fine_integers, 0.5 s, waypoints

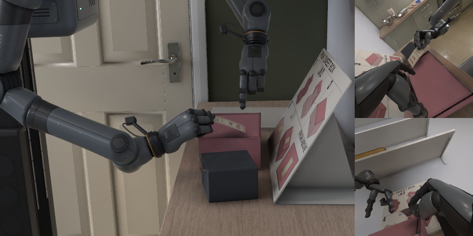R 446 -153 132, 74 67 -11, 56 -52 64, 0, tips 15 40 123, 24 49 124, 6 45 64, -14 42 57. L 542 -11 154, -3 16 -99, 6 99 16, 62, tips 17 7 123, 28 -99 125, 6 -44 75, -13 -40 67. Base. Camera 494 -1452 506, -9 96 -27, 100 8 -5
44636,-15323,13187,-17474,-15326,-20848,0,1547,3989,12254,2362,4871,12408,560,4494,6356,-1352,4242,5658,54202,-1125,15436,-813,-30938,-2486,6220,1683,716,12320,2839,-9934,12501,560,-4375,7526,-1308,-4006,6697,0,0,0

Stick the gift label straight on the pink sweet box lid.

46959,-7985,13050,-18379,-14914,-21078,0,1757,4540,12104,2312,4322,12208,560,4496,6345,-1328,4164,5701,54208,-1125,15382,-811,-30938,-2487,6141,1685,710,12369,2817,-9926,12533,560,-4367,7526,-1328,-4005,6707,48,1,-2
